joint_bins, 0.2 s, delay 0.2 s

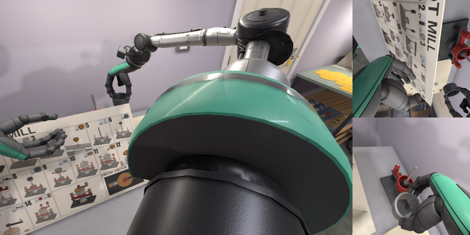R joints 47 112 -56 100 122 -43 -9, 394 -533 241, 1 22 -98, 100 -9 -1, 52, tips 15 11 124, 24 78 125, 6 78 126, -10 42 56, -22 42 51. L joints 82 -4 -75 66 103 -68 140, 419 -287 283, -27 -95 -17, 1 -18 98, 30, tips 15 -24 124, 21 -69 126, 4 -69 125, -12 -70 122, -28 -72 109. Torso joints 335. Base. Head -73 38. Camera 44 -83 564, 20 -76 -62, -96 -29 4

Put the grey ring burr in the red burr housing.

127 81 173 101 78 88 148 100 128 128 128 128 128 128 128 128 128 128 128 128 128 128 128 128 128 128 128 128 128 128 79 128 128 128 128 128 128 128 128 128 128 128 128 128 128 128 128 128 128 128 128 128
